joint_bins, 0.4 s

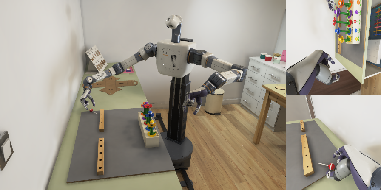R joints 39 47 -31 58 93 -52 -6, 660 -389 53, 2 57 -82, 100 -3 0, 34, tips 15 13 124, 15 81 125, 6 44 74, -10 40 66, -21 39 59. L joints 77 68 -70 80 111 -46 -92, 680 417 276, 70 15 -70, -22 98 -1, 23, tips 15 -21 124, 15 -73 125, 7 -44 74, -10 -40 66, -21 -39 59. Torso joints 713. Base. Camera 1625 765 806, -75 -52 -41, -57 82 1

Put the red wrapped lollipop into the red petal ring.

140 122 120 112 121 115 137 69 128 132 128 128 124 128 128 128 128 128 128 128 128 128 128 128 128 128 128 128 128 128 61 128 128 128 128 128 128 128 128 128 128 128 128 128 128 128 128 128 128 128
